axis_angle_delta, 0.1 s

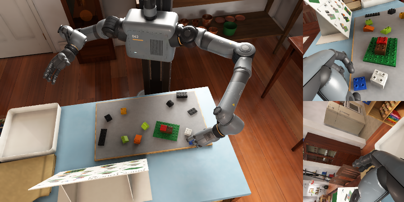R 490 -326 359, 88 44 15, 47 -78 -42, 96, tips 17 -13 122, 29 106 123, 6 107 125, -18 107 121. L 540 330 55, -30 -19 -93, -65 76 5, 26, tips 17 -17 107, 27 -75 109, 6 -43 75, -13 -40 67. Base. Camera 1065 242 1029, -58 -15 -80, -21 98 -3

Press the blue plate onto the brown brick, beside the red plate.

right position: 0.0 0.0 0.0
left position: 0.0 -0.3 -0.4; rotation: 0.31 -0.07 -0.95 1.6; gripper: 2.6; thumb: 0.0 0.1 0.0; index: 0.0 -0.1 0.0; middle: 0.0 0.0 0.0; ring: 0.0 0.0 -0.1
base: 0.0 0.0 0.0
